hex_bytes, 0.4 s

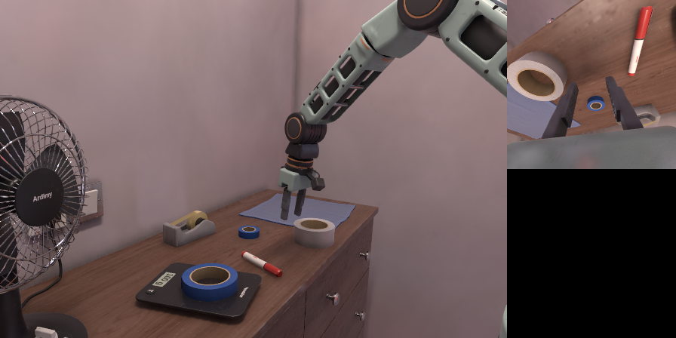R 101 304 914, -10 99 10, -72 0 -69, 42. Camera 406, 0 20 98, 100 -2 0

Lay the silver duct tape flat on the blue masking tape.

75B52589E8069347FF7AB
